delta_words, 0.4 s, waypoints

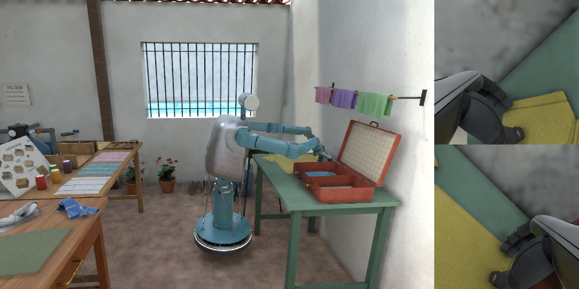R 768 661 1719, 0 100 0, 100 0 7, 36, tips 15 22 124, 21 72 126, 4 72 125. L 839 661 2019, 0 100 0, -100 0 -8, 37, tips 15 -21 124, 21 -73 125, 4 -73 125. Base. Camera 682, 0 27 96, 100 0 0

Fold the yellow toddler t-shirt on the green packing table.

R down 3 close 1t500500500i500500500m500500500 L down 3t500500500i500500500m500500500 B500500500
